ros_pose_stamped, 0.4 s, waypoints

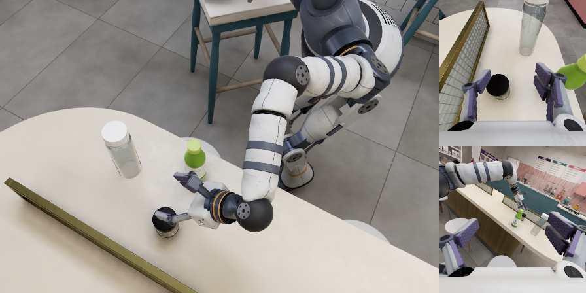R 314 -99 260, 22 97 -7, 91 -18 36, 120. L 578 371 123, 60 -54 -59, -67 -74 0, 84. Camera 576 695 892, -15 -48 -87, -96 27 2
right_pose: {position: {x: 0.3142, y: -0.0991, z: 0.2601}, orientation: {x: -0.475, y: -0.556, z: -0.602, w: 0.321}}
right_gripper: {position: 0.1200}
left_pose: {position: {x: 0.5777, y: 0.3715, z: 0.1225}, orientation: {x: 0.831, y: -0.322, z: 0.423, w: 0.163}}
left_gripper: {position: 0.0836}

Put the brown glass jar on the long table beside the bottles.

right_pose: {position: {x: 0.3142, y: -0.0989, z: 0.2603}, orientation: {x: -0.475, y: -0.556, z: -0.602, w: 0.320}}
left_pose: {position: {x: 0.5567, y: 0.4268, z: 0.0953}, orientation: {x: 0.868, y: -0.260, z: 0.406, w: 0.122}}
